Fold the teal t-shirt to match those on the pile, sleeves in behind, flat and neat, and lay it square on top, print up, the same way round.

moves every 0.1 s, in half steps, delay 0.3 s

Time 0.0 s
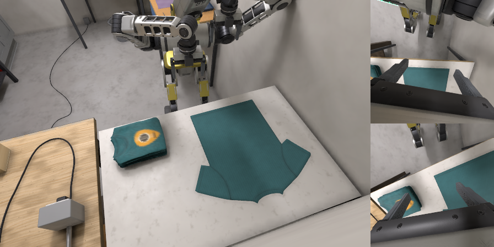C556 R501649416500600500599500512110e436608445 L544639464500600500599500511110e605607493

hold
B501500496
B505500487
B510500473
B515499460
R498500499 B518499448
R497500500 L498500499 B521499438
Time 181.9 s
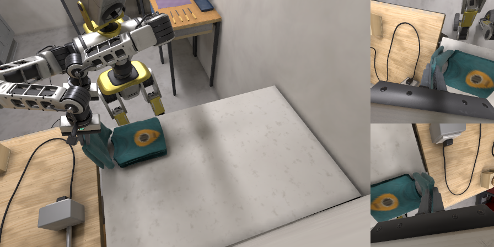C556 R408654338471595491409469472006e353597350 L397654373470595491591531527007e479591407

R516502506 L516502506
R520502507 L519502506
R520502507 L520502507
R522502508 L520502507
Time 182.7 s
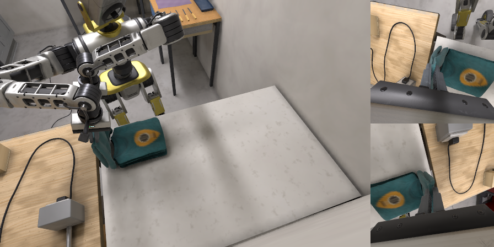C556 R416655340471595491409469472006e361596348 L405654376470595492591531527007e487591408

R527506508e530492499 L527504508
R529506509 L529508509
R529508509 L529508509
R531508511499502502500 L531508511
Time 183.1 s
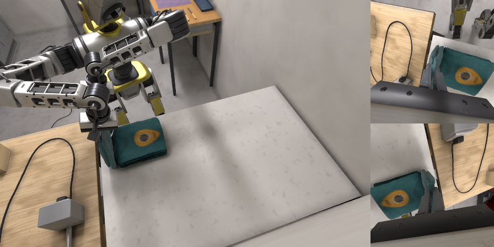C556 R422655342471595491409469472006e366594348 L411655378470595492591531527007e492589411

R531508511 L531510511499500502500
R533510510500500503500 L533512510
R533514510 L533512510
R533516510499500502500 L533514510500500503500
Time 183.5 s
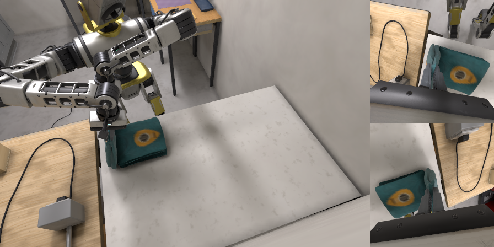C556 R428657344470595491409468473006e374595347 L417657380470595491591532527007e499590413

R533516510499500502500 L533516510
R533516510499500502500e543500506 L533518510499502502500
R532518509500500503500 L532518509497502503500
R532520509497500503500 L531518511499500504500
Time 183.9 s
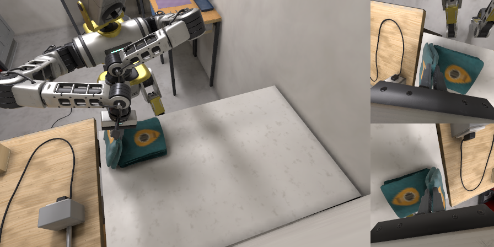C556 R435660346468594491410467473006e382596347 L425661382468594491590533528007e506592416

R531522511497500503500 L532522512
R531524511499500504500 L532526509499500504500
R531528511 L531528511e528510519
R530530508499500504500 L531530511499500504500
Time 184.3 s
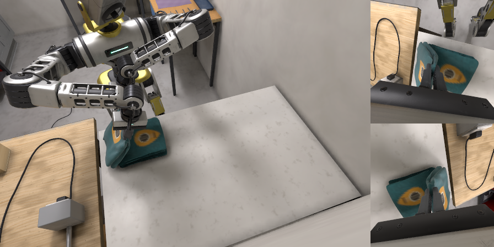C556 R442665348466594490410465473006e391597348 L432665384466594490590535527007e513595419

R527530508 L529528509497500503500
R526528510497500503500 L527528508499500504500
R525528508499500504500 L525528508499500504500
R523528507499500504500 L523528507499500504500
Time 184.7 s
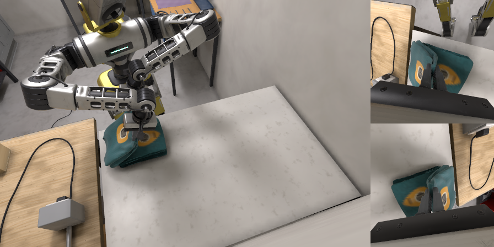C556 R449671350463592489411462473006e399602349 L438671386463592489589538527007e519598423

R520526507499500504500 L520526507
R519524506497500503500e528512511 L517524504499500504500
R515522505e523508510 L516524506
R515522505499500502500 L515522505497500503500
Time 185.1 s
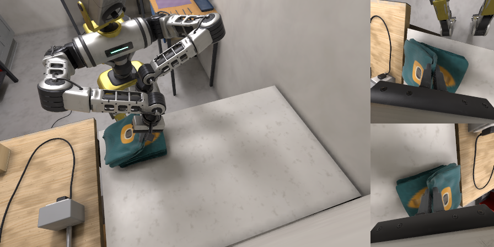C556 R454677352460591489413459474006e407606351 L443677387461591489587541527007e524603426

R515520505499500504500 L513520503
R513520503 L513518503500500503500
R510518504 L513518503499500504500
R510516504499500502500 L510518504
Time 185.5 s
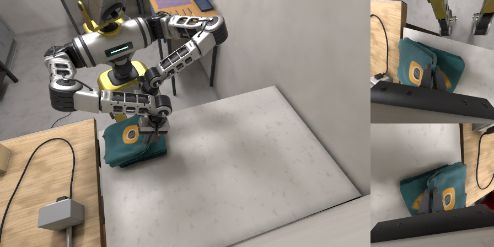C556 R457682353458590488414457474006e412609353 L446682388459590488586543526007e527606428

R510516504499500504500 L510516504499500502500
R509516502 L509514502500500503500
R507514501499500502500 L506514502
R506512502499500502500 L506512502499500502500
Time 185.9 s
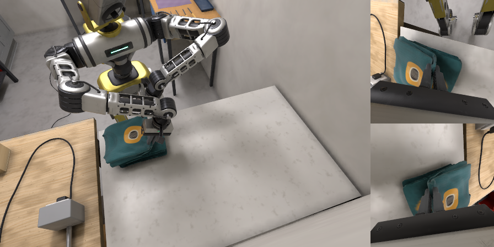C556 R459685353457589487415455474006e415612355 L448685389457589487586545526007e530609430

R506510502 L506512502499500502500
R504510501499500502500 L504510501
R503510500 L503508500499500502500
L503504500
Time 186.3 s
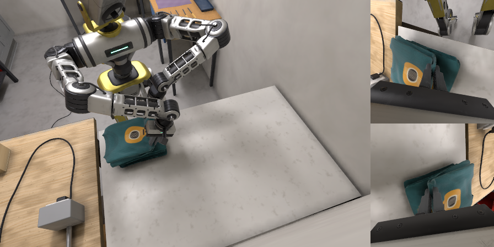C556 R461688354455589487415454475006e418614356 L450688390456589487585546526007e531611431

L502502501
R502500501
hold
hold
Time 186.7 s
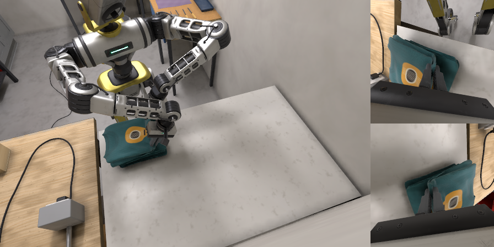C556 R461689354455588486415453475006e418615356 L450689390455588486585547526007e531612432

R503500500500500503500 L502500501500502503500
R506502502 L504502501
R507504504500498503500 L507504501499498502500
R510506504 L509506502499498502500
R512506505500498503500 L509506505499498504500
